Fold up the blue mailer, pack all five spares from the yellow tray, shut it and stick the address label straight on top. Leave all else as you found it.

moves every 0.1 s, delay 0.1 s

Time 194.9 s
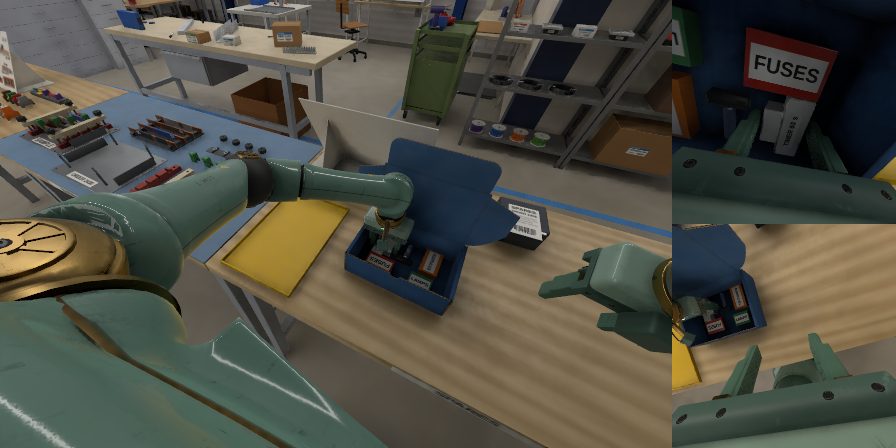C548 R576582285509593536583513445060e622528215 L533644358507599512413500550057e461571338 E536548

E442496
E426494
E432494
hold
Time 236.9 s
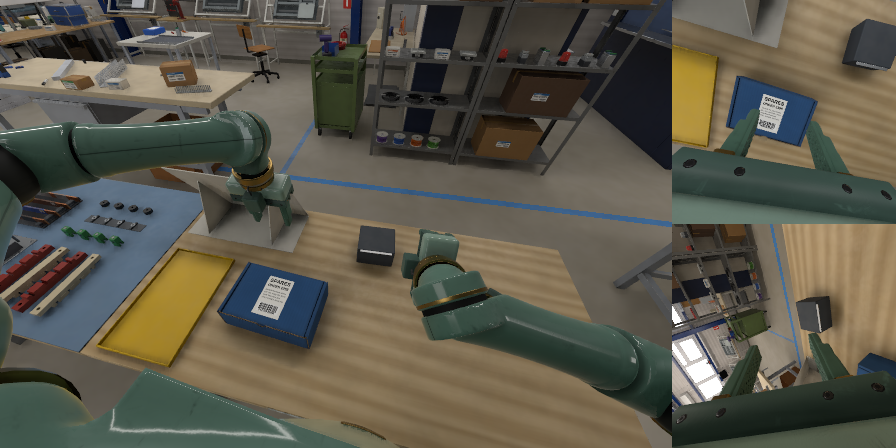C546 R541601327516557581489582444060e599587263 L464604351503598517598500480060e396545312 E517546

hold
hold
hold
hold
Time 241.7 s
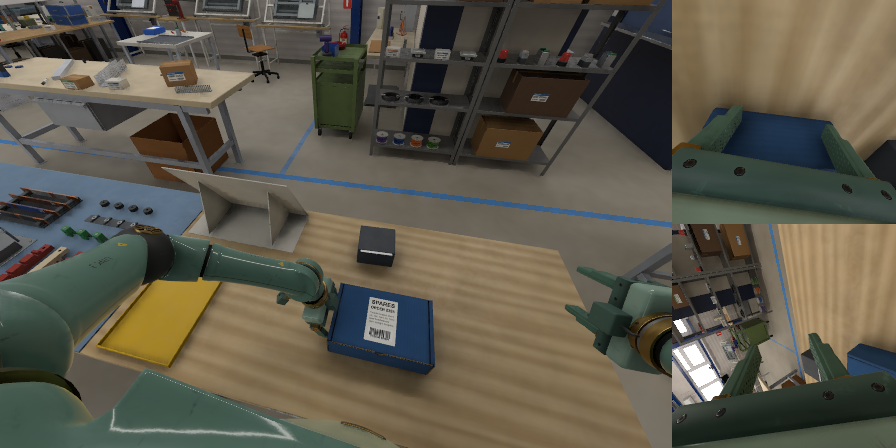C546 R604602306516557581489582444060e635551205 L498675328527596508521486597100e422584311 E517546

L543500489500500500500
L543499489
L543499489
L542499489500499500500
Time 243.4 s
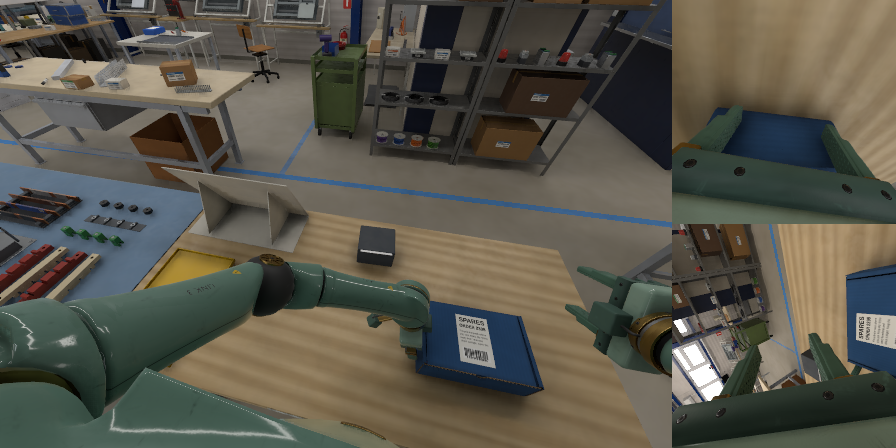C546 R604602306516557581489582444060e635551204 L551675315526596509519486597100e471591302 E517546

R499499500 L466447509
L471445508499498500500
L471448513498491500500
L465454520498483500495
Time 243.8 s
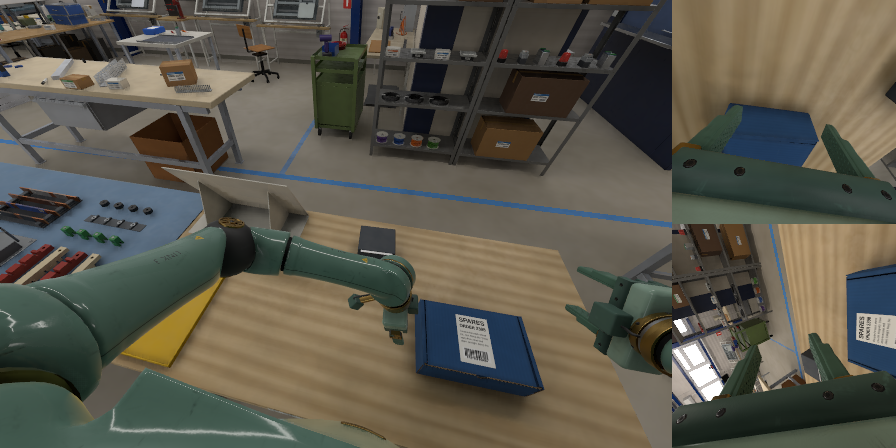C546 R604602306516557581489582444060e635551204 L538654318527596509517486597100e454581315 E517546

L458463527498475500500
L452471532497469499497
L450474534497466498500
L450475535497464499496
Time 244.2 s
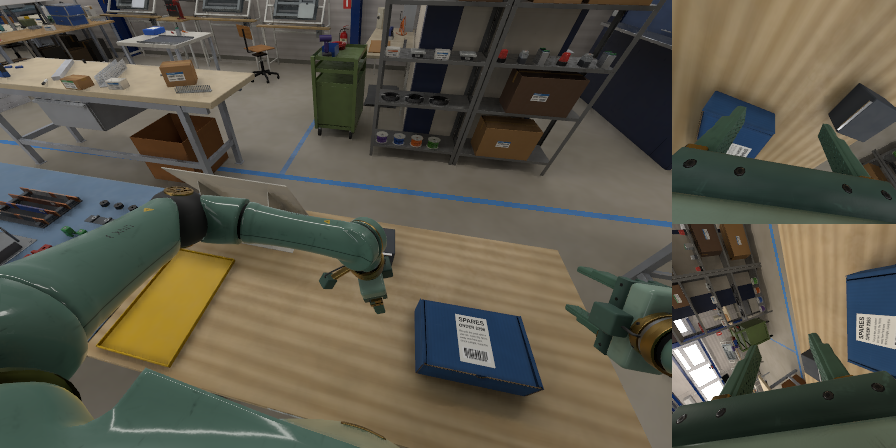C546 R604602306516557581489582444060e635551204 L521637329525596515482489598091e436572321 E517546

L450476535497464499500
L450476534497465499497
L450476534497464498500
L449475535497464498496e471477495
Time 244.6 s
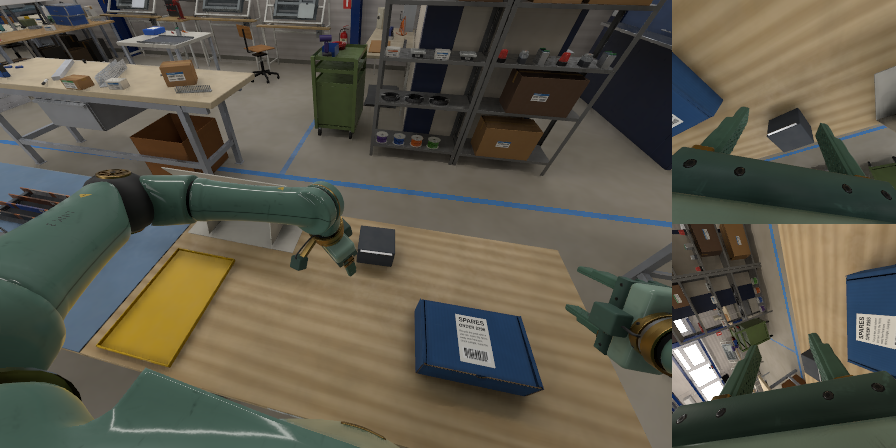C546 R604602306516557581489582444060e635551204 L499627344517596523434494575084e419563320 E517546

L449476534497465498500
L450477533498465497497
L450480533498464494500
L449484533499465491496
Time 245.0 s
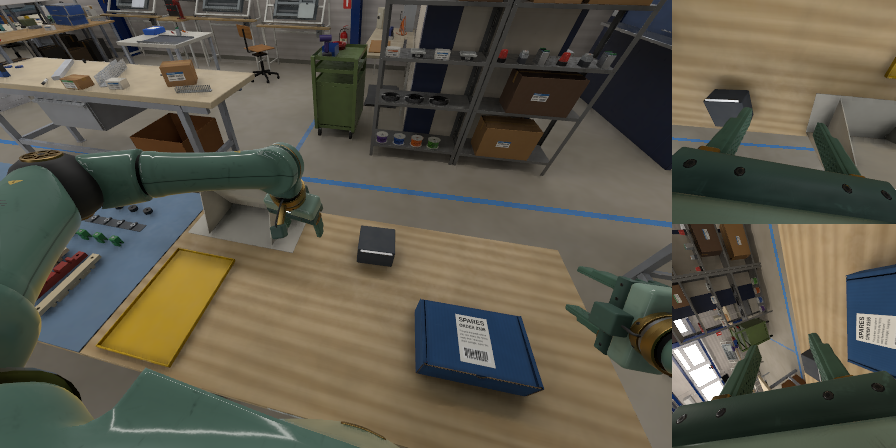C546 R604602306516557581489582444060e635551204 L477616359509596526405501530077e406555317 E517546

L448486534501465488500
L448487534502465486496
L448488533502465485500
L448489533502465485496
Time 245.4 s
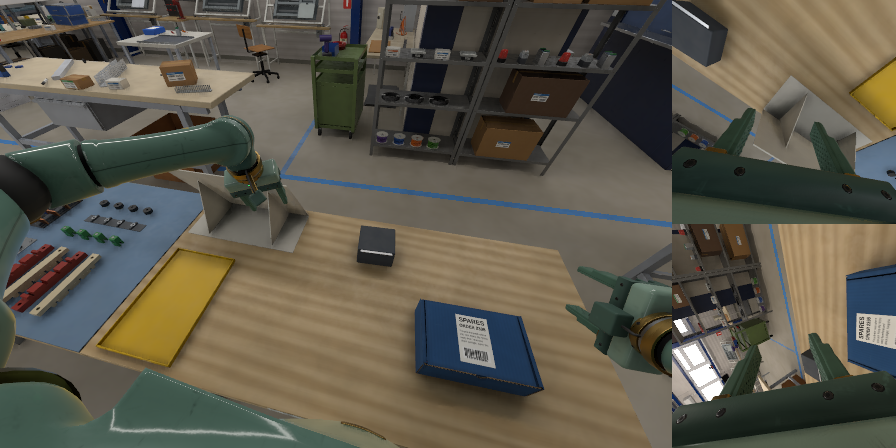C546 R604602306516557581489582444060e635551204 L454610374511595531405519477069e394552310 E517546

L448489534502465485500
L447489534502466486496
L447488533502466486500
L449491534502466486500e500495501
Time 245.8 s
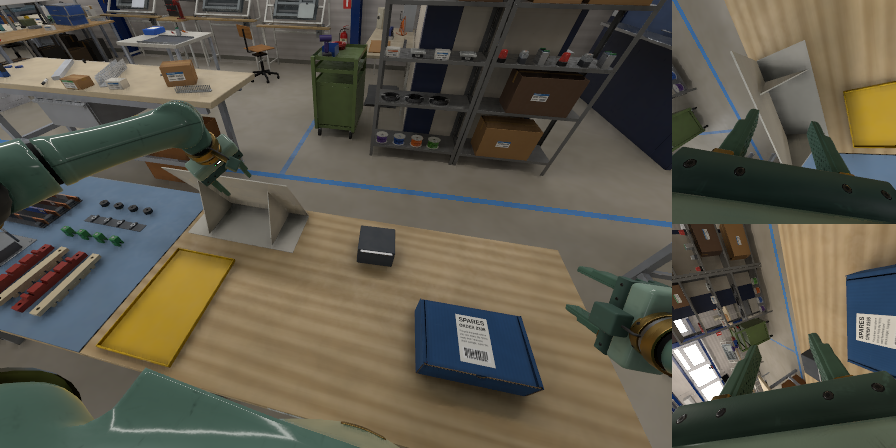C546 R604602306516557581489582444060e635551204 L431605389514591539436539434061e388550305 E517546

L459505535502471488500e509501508
L472518534502479492500
L487516521501489496500
L497505507
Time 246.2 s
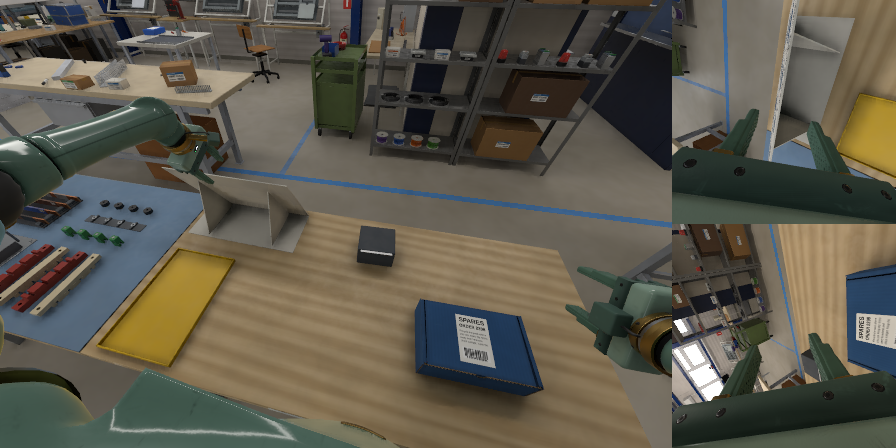C546 R604602306516557581489582444060e635551205 L413607404512588547478548415061e392552308 E517546

L500500500501500501500
hold
L501503501500500501488
L503515508500500500500
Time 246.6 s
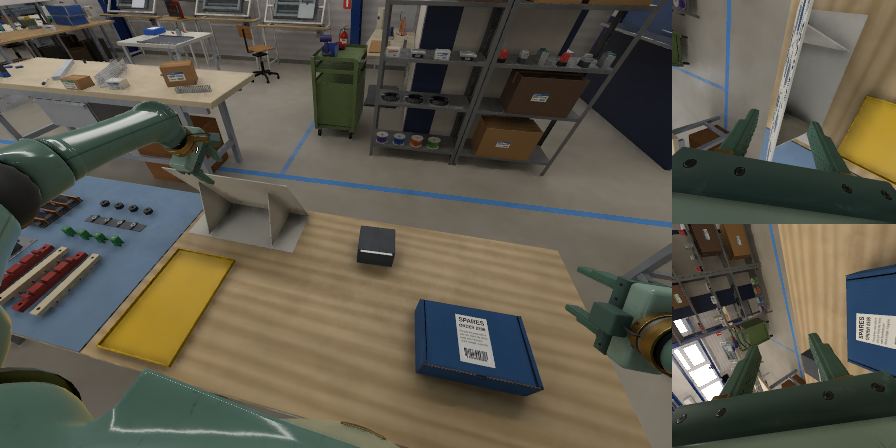C546 R604602306516557581489582444060e635551205 L412608406511587548481549415061e393552309 E517546

L505526515500500500478
L504526515
L503521511501501500490
L502517509
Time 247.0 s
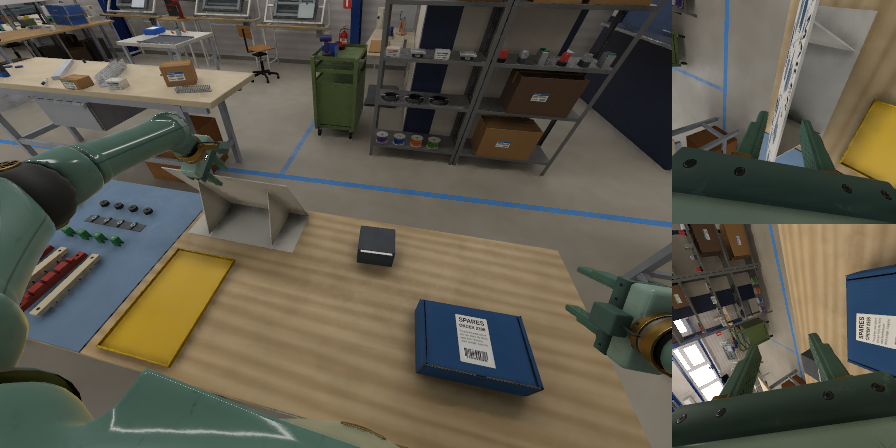C546 R604602306516557581489582444060e635551204 L413617411511588547481548415039e401557313 E517546

L502515508
L502509505
hold
hold
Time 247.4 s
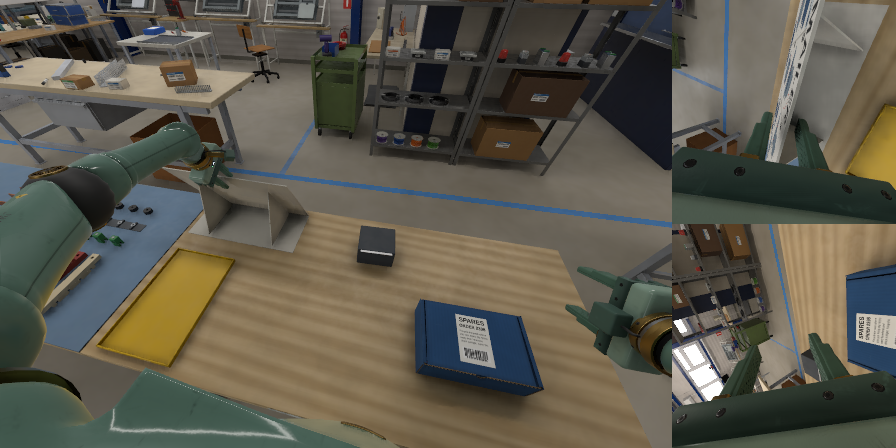C546 R604602306516557581489582444060e635551204 L414623414512587548480549415029e408561317 E517546

L499499500500499500470
L500499500
hold
hold
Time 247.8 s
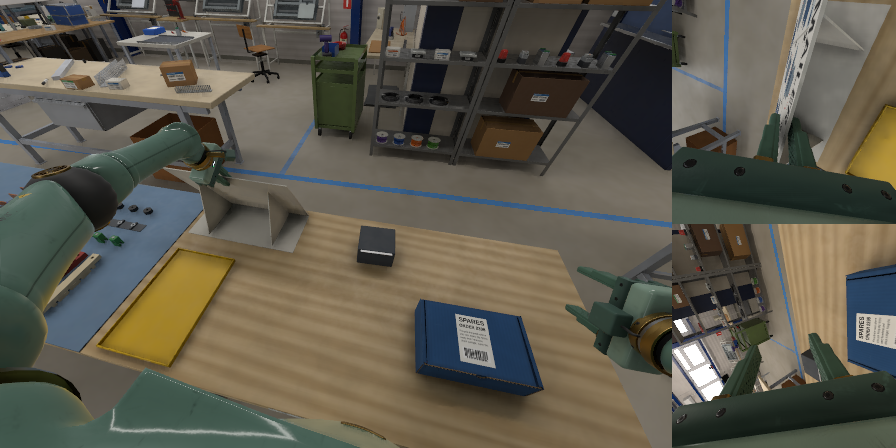C546 R604602306516557581489582444060e635551204 L414623414511587548481549415003e409561317 E517546

hold
hold
L500496499
L500492498
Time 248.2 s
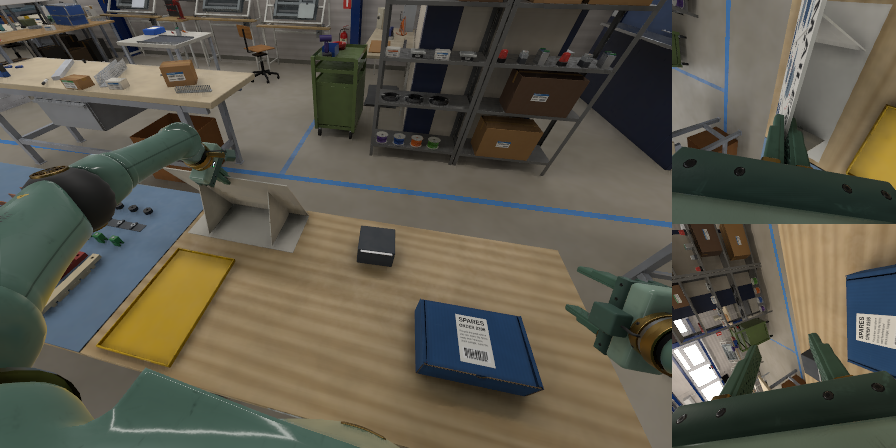C546 R604602306516557581489582444060e635551204 L414623414511587548481550415003e408561317 E517546

L500487499
L500486501
L500489501
hold
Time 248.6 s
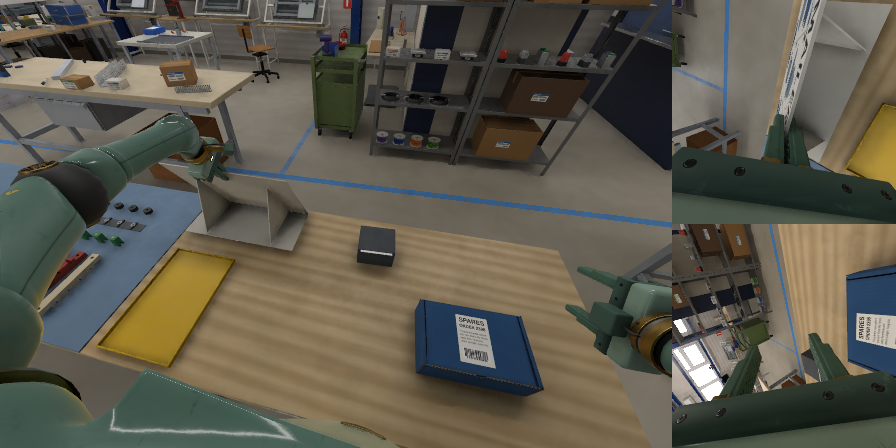C546 R604602306516557581489582444060e635551204 L414619414511587547481549415003e407559317 E517546

L499498500
hold
L500497499
L500486499
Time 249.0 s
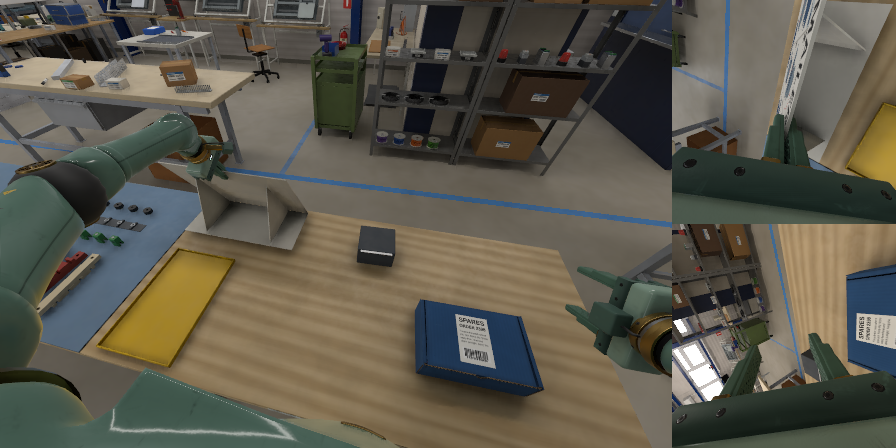C546 R604602306516557581489582444060e635551204 L414618414511587547481549415003e406558316 E517546

L500475500
L500470500
L500472500502502500500
L501483499502512500500
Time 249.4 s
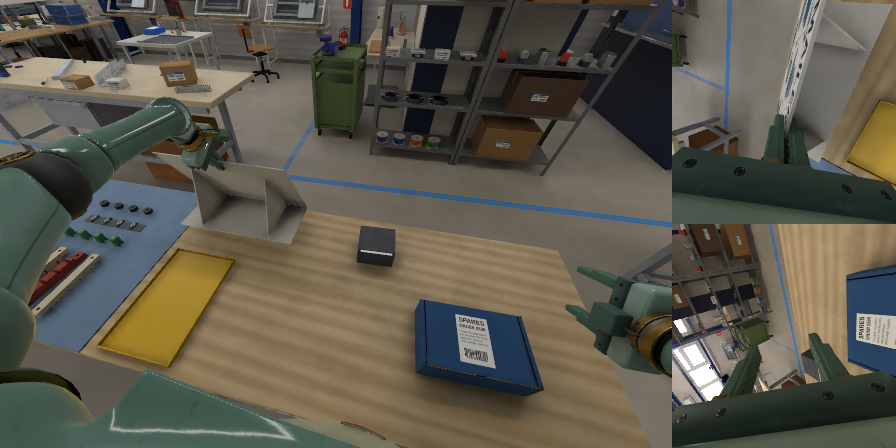C546 R604602306516557581489582444060e635551204 L414608414511587547481549415003e404555316 E517546

L501493497501522500500
L501499491500525500500
L504499487501525501500
L507499483501524501500
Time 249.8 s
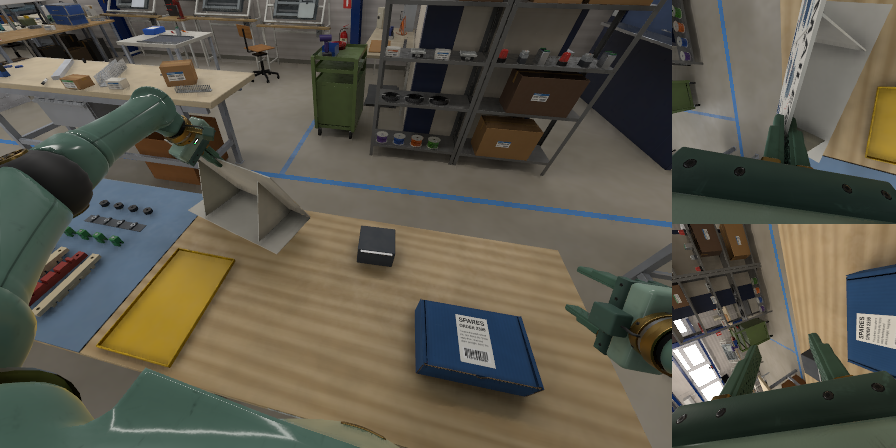C546 R604602306516557581489582444060e635551204 L415606411527587541454549426003e404554316 E517546

L509499481501525500500
L511499481501525500500
L512499480501525501500
L513499480500525500500e501498502
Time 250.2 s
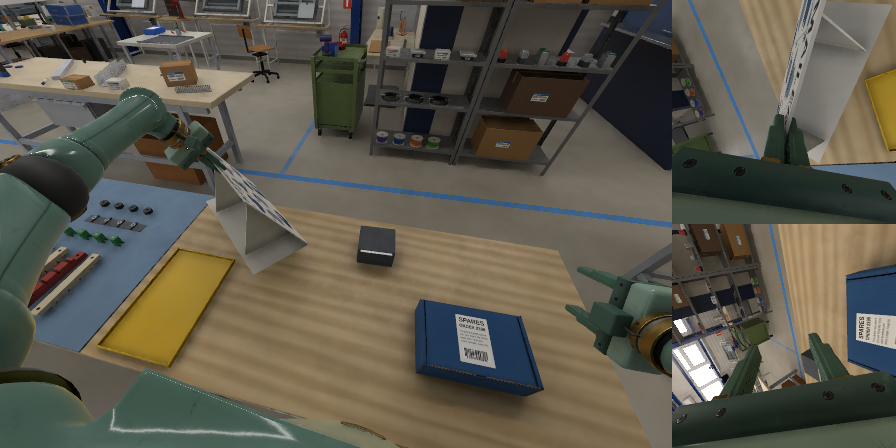C546 R604602306516557581489582444060e635551204 L419606403540587528429549450003e403555315 E517546

L514499479500525500500
L515499479501525500500
L515499479501525500500
L516499479501526500500
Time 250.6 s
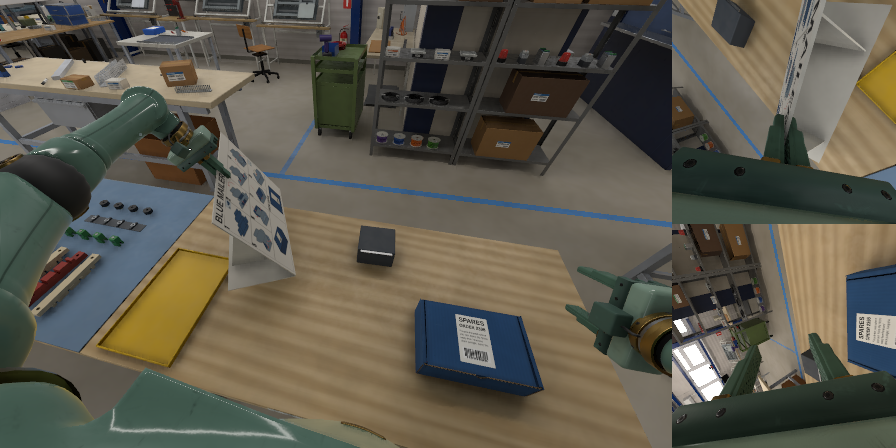C546 R604602306516557581489582444060e635551204 L426606393548587510415549482003e403555315 E517546

L516499480501526500500
L515499480500525500500
L516499481500525500500
L516499481500526500500
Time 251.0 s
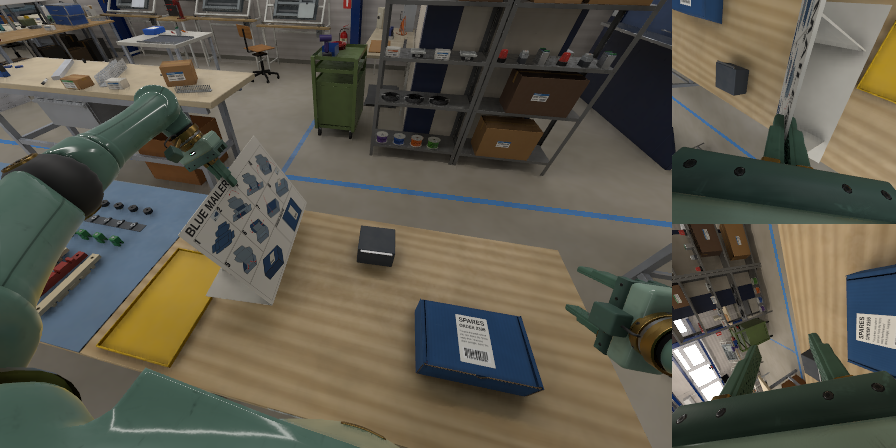C546 R604602306516557581489582444060e635551204 L432606385548587491414549517003e406556317 E517546

L516499482500526500500
L516499483501525500500
L517499484501525500500
L516499485500525500500
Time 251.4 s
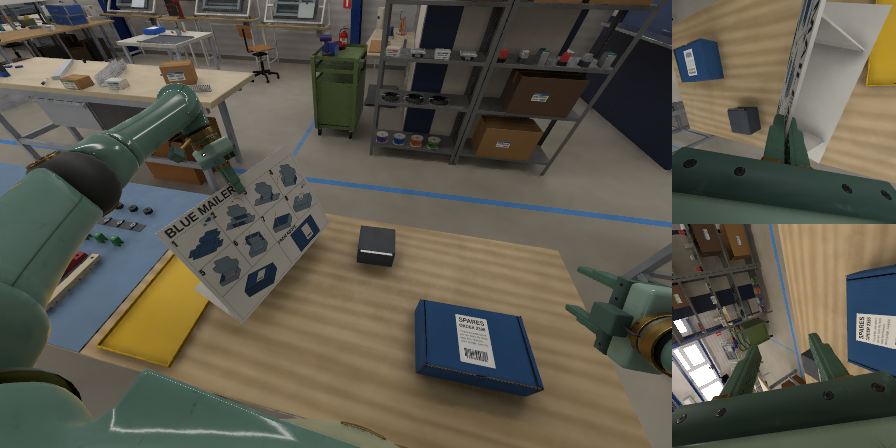C546 R604602306516557581489582444060e635551204 L439606377540588473428548549003e411556319 E517546

L515499486499524500500
L510499492499515500500
hold
hold
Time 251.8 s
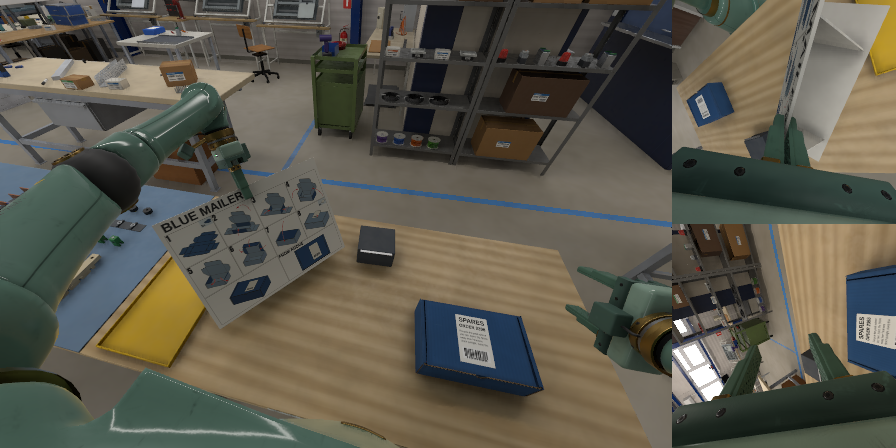C546 R604602306516557581489582444060e635551204 L444606373531587463444548567003e417556321 E517546

hold
L508499494499511499500
L517499489499522499500
L522499489500526500500
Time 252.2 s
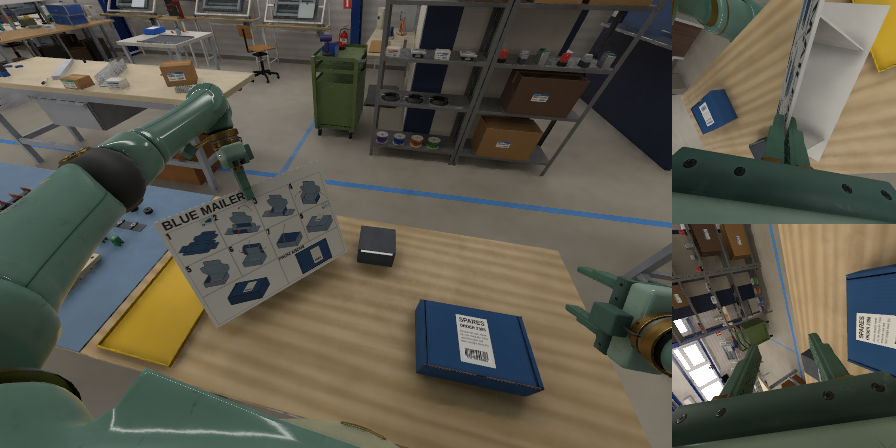C546 R604602306516557581489582444060e635551204 L446606372529587460449549571003e419556322 E517546

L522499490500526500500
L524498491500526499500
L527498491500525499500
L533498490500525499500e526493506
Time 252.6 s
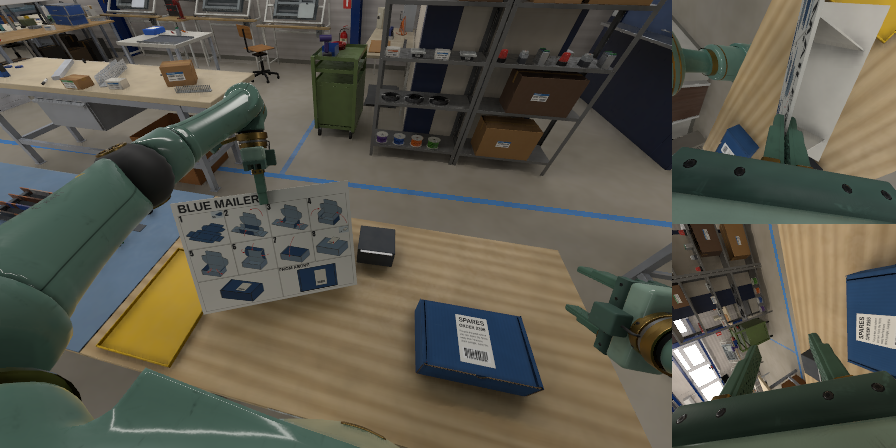C546 R604602306516557581489582444060e635551204 L457606367508587452485549586003e429556324 E517546

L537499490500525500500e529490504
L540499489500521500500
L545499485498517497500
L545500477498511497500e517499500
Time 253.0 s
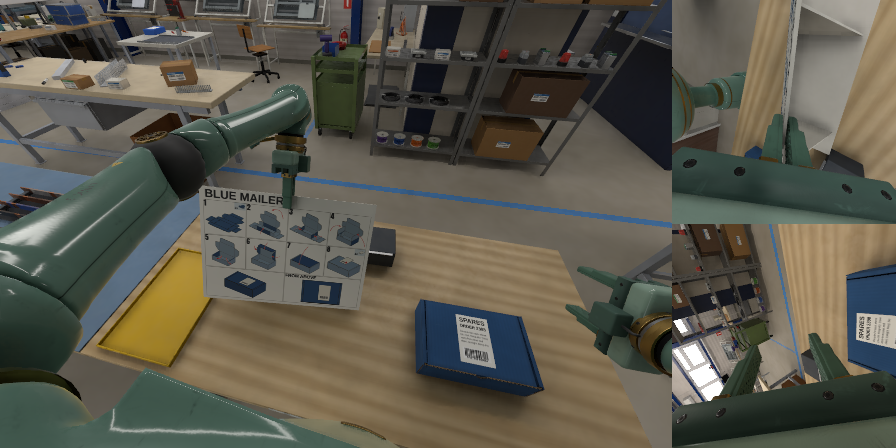C546 R604602306516557581489582444060e635551204 L470606364491588453511548587006e441553326 E517546

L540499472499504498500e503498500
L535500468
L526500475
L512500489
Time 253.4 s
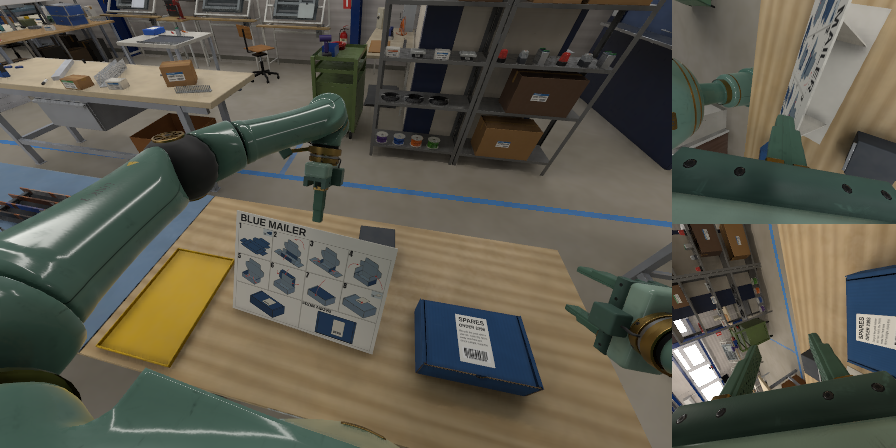C546 R604602306516557581489582444060e635551205 L490606351488587453521549585000e446553326 E517546

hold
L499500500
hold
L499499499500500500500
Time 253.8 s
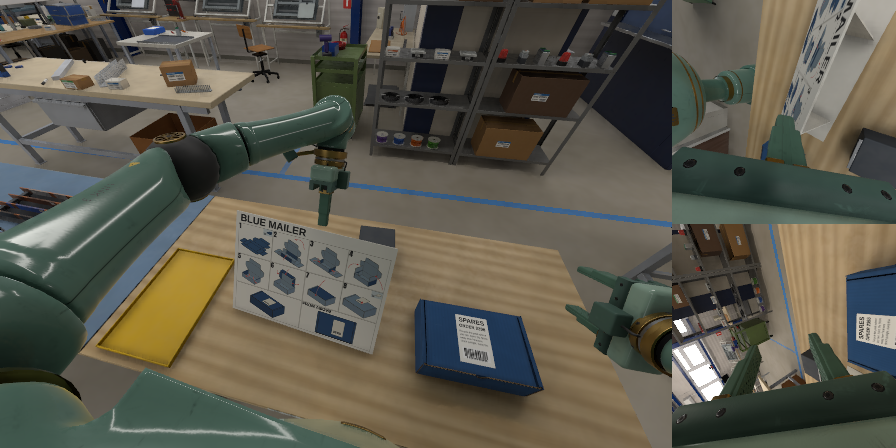C546 R604602306516557581489582444060e635551204 L492606349488587452521549585000e446553326 E517546

hold
L500500500500500500530
L495502509500501500500
L490504519500503500540
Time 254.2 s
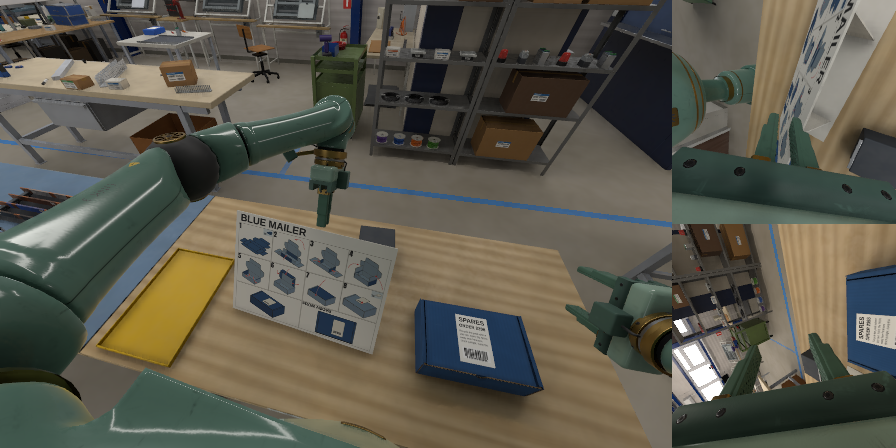C546 R604602306516557581489582444060e635551204 L491606350488587452521549584029e446553326 E517546

L488505525500505500530
L487505526501505500500
L491503516501503500500
L496501505
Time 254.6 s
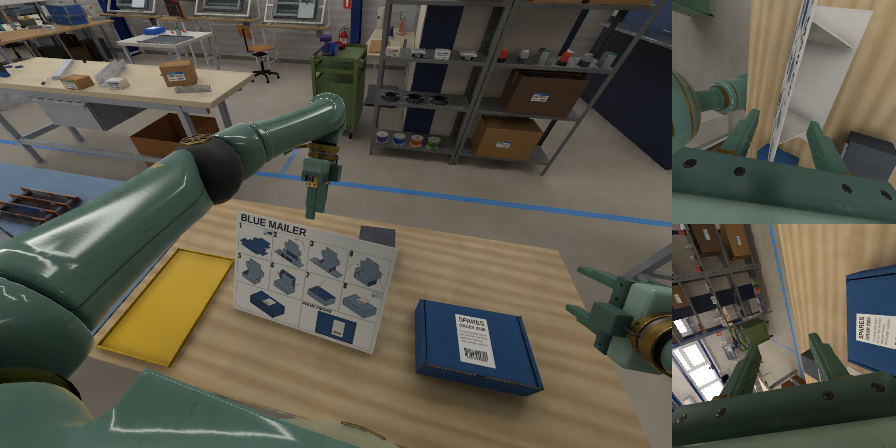C546 R604602306516557581489582444060e635551204 L486608360486587453526549583060e455554325 E517546

hold
L500499500
hold
L500500500500500500490
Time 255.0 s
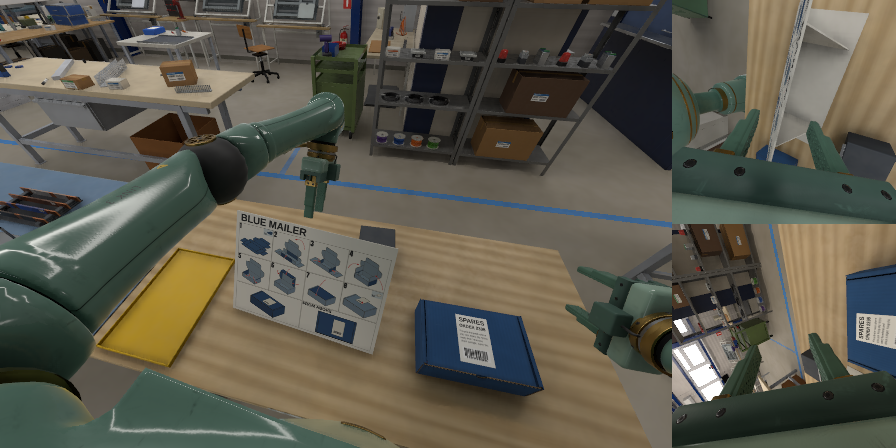C546 R604602306516557581489582444060e635551204 L486608361485587453527549583060e457554325 E517546

L498511494
L496525486500501500490
L494529484
L495525486500500500490
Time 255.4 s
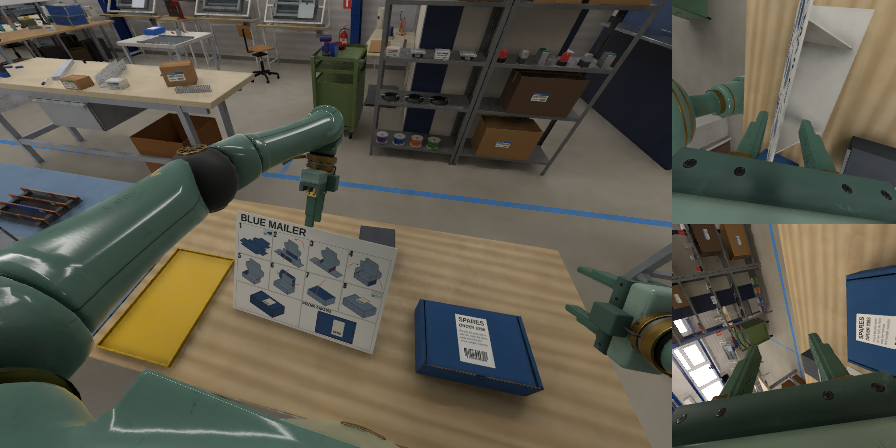C546 R604602306516557581489582444060e635551204 L485615357484587454527549583040e452557325 E517546

L496522487
L497521488
L497514492
hold
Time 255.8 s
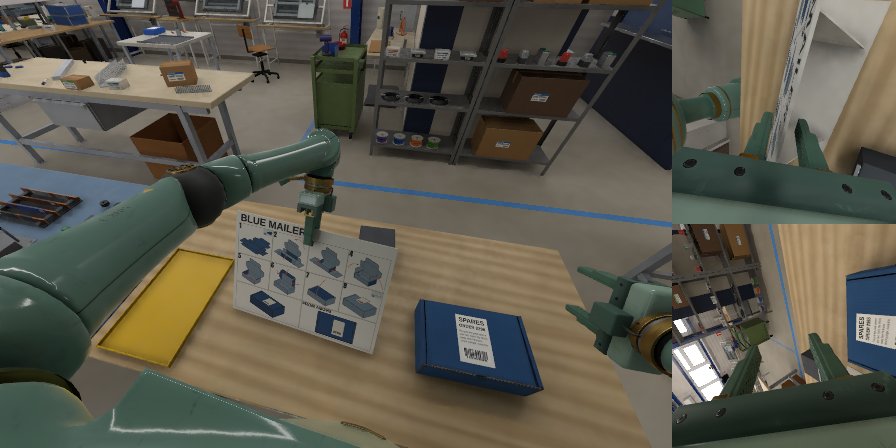C546 R604602306516557581489582444060e635551204 L483625352484587454527549583030e445564324 E517546

hold
L500500500500500500470
hold
hold
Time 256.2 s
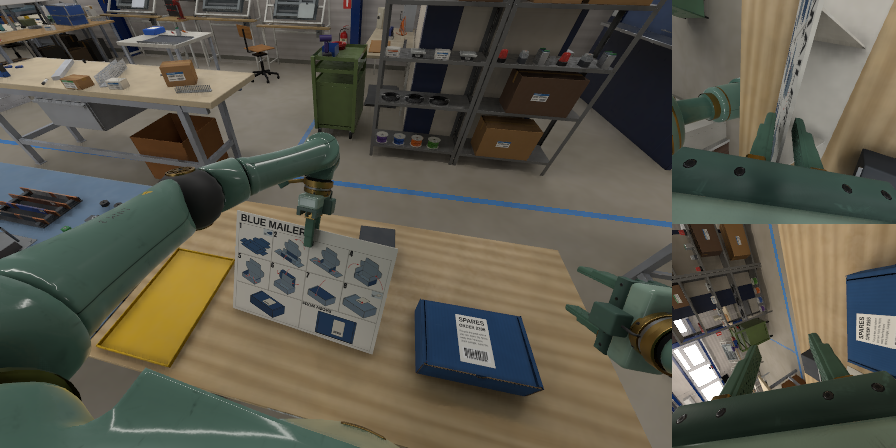C546 R604602306516557581489582444060e635551204 L483626352484587454527549583007e445565323 E517546

hold
hold
hold
hold
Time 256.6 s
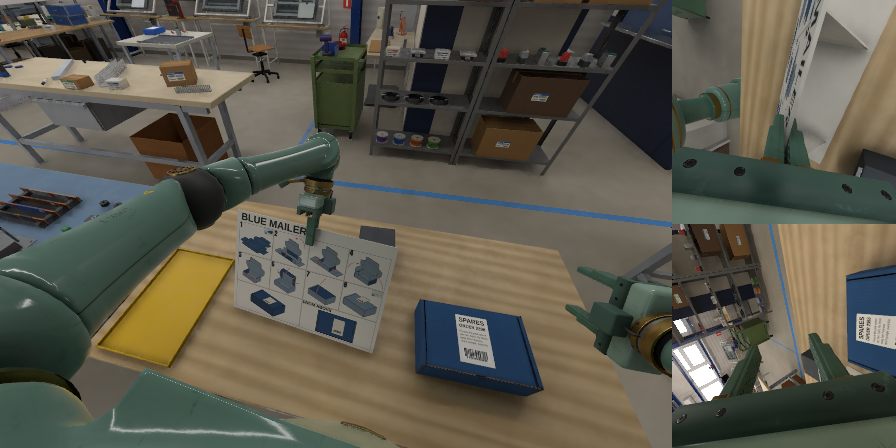C546 R604602306516557581489582444060e635551204 L483625352484587453527549583003e445565323 E517546

L499497499
L500495499
L505494498500499500500
L511495495499498500500
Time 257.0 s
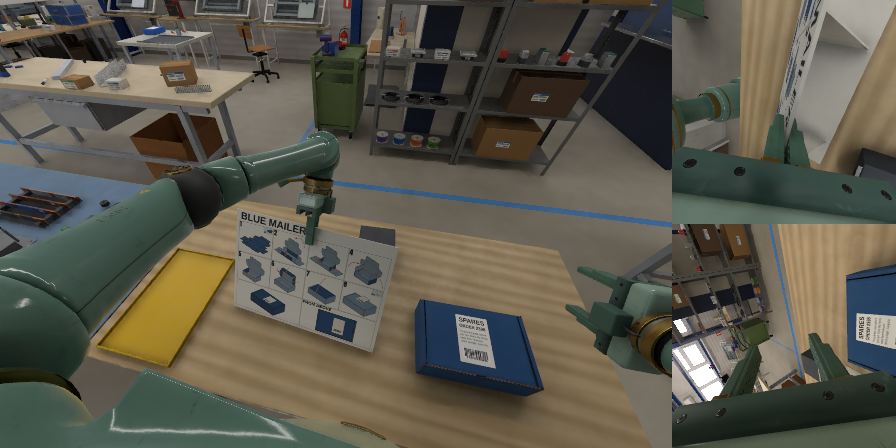C546 R604602306516557581489582444060e635551204 L483624351485587454527549583003e444565323 E517546

L517497492499497500500
L520498491499496500500
L519499491499497500500
L515501493500498500500
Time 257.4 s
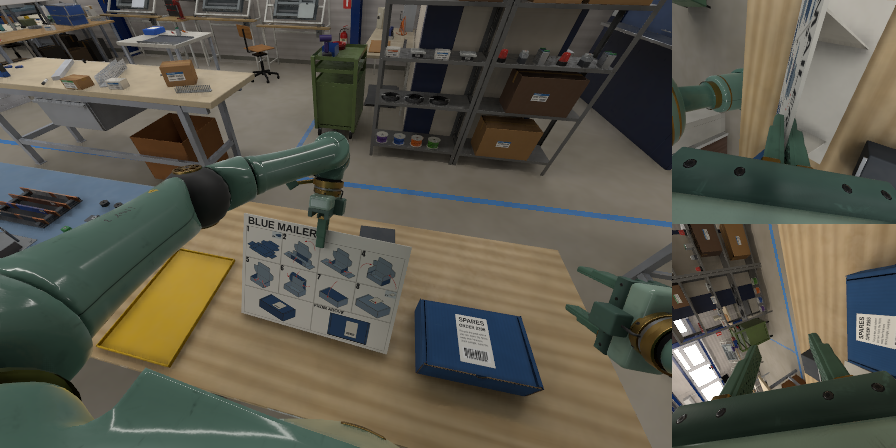C546 R604602306516557581489582444060e635551204 L490624349487587453523549584003e447564323 E517546

L509504495
L502505497500499500540
L499503499499499500540
L499501500499500500530
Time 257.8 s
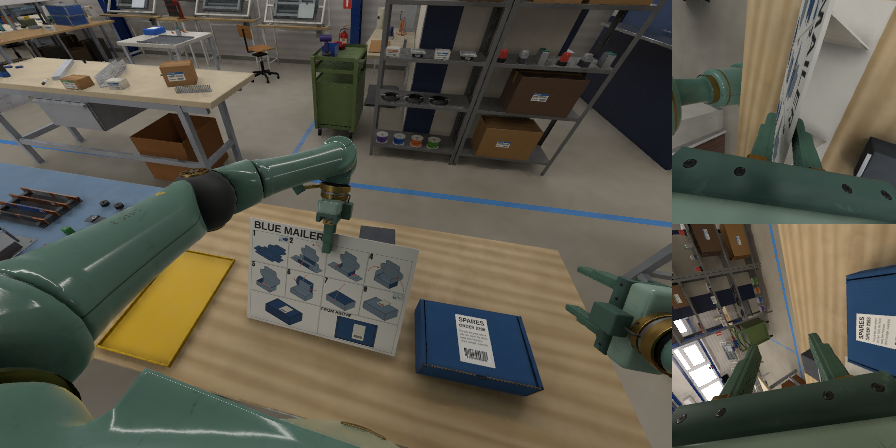C546 R604602306516557581489582444060e635551204 L494626347488587453521549585035e449566323 E517546

hold
hold
hold
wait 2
L502483509500500500505
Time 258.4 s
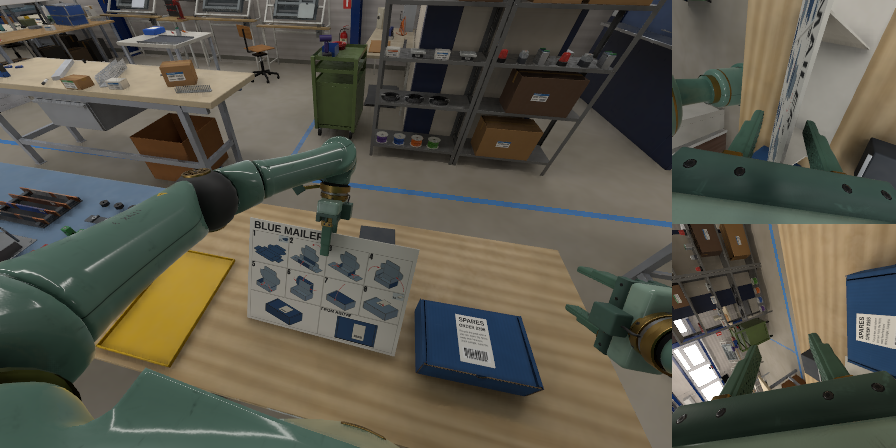C546 R604602306516557581489582444060e635551204 L494626347488587452521549584050e450566323 E517546

L504466518501500500511
L502459520502500499500
L495459518504500499504
L485461513509500499500
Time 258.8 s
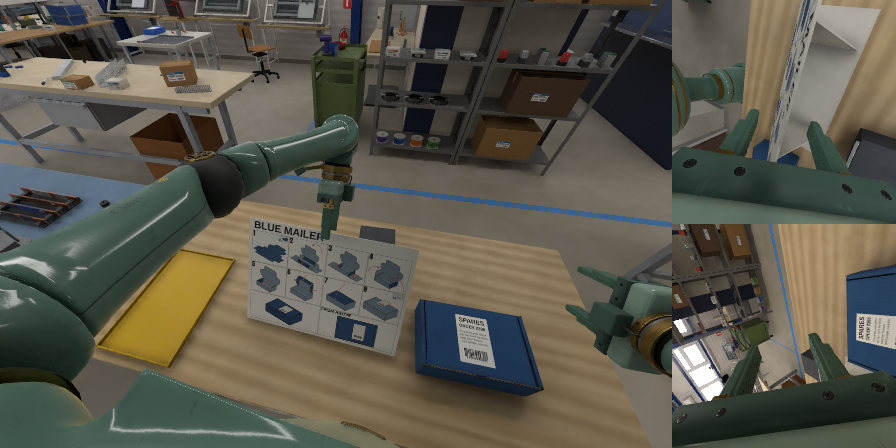C546 R604602306516557581489582444060e635551204 L495614353488588453521548585061e454558324 E517546

L475464508512500498505
L470466504514500497500
L471469503513500497500
L483481502508500498500
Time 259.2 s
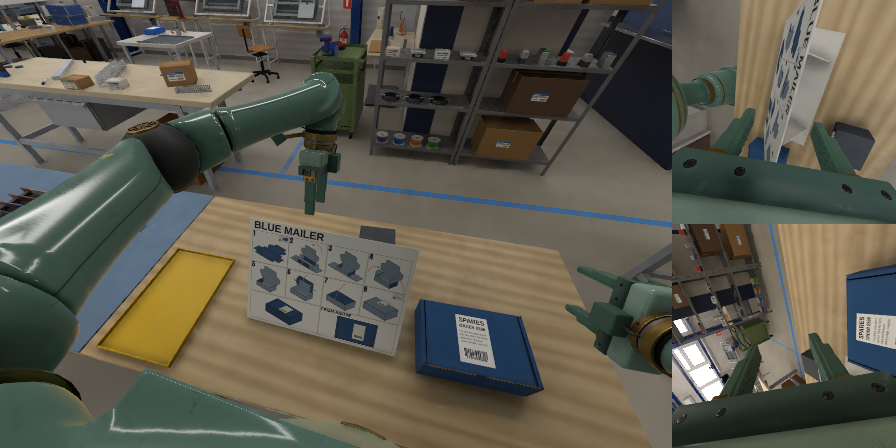C546 R604602306516557581489582444060e635551204 L486598357491595469523532592070e437549326 E517546

hold
L500500500
hold
hold
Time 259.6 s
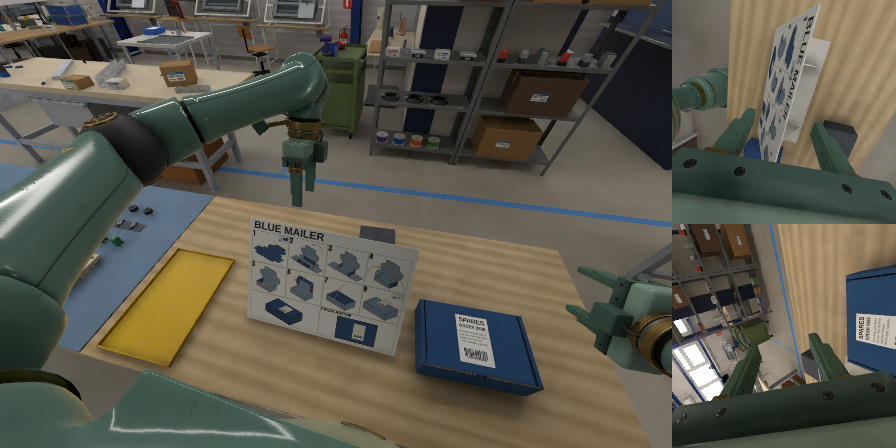C546 R604602306516557581489582444060e635551204 L481593358493597476523525594070e429547326 E517546

hold
hold
hold
hold
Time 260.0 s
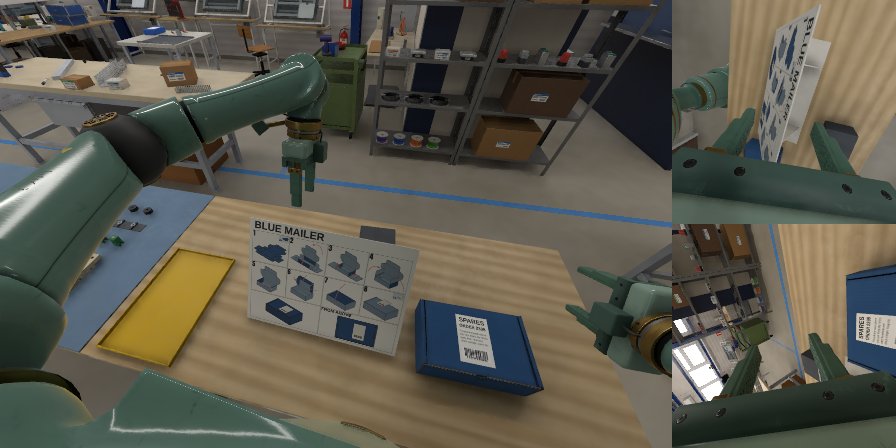C546 R604602306516557581489582444060e635551204 L481593358493597476523525594070e430547326 E517546

hold
hold
hold
hold
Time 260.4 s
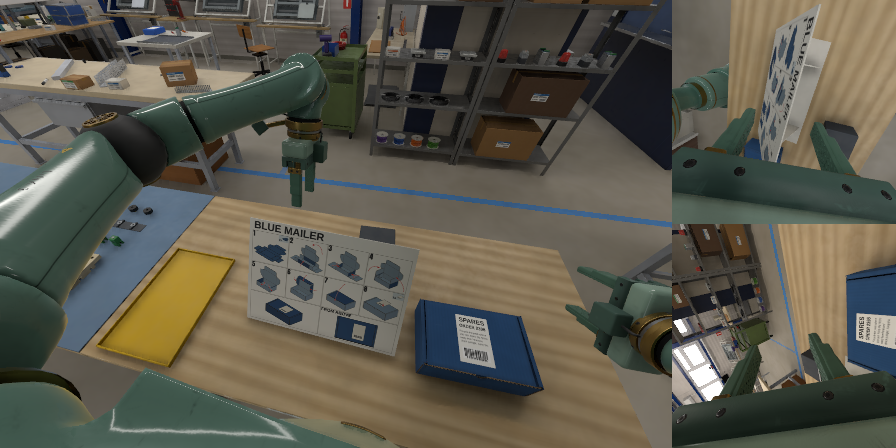C546 R604602306516557581489582444060e635551204 L481593358493597476523525594070e430547326 E517546

hold
hold
hold
hold
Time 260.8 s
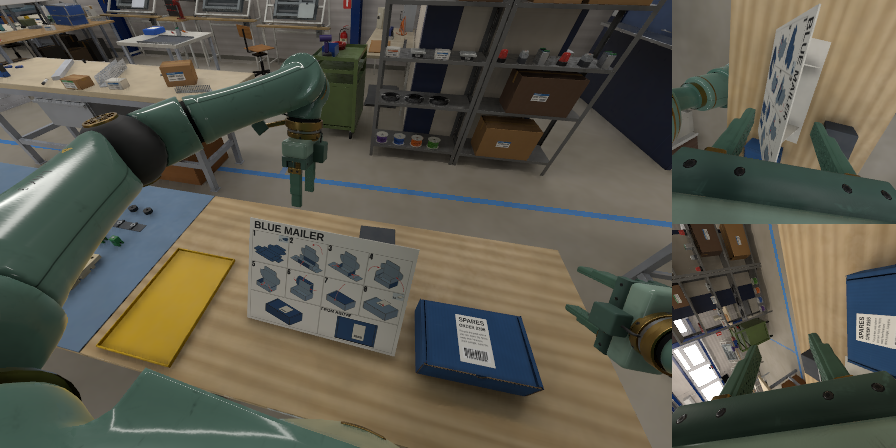C546 R604602306516557581489582444060e635551204 L481593358493597476523525594070e429547326 E517546

done
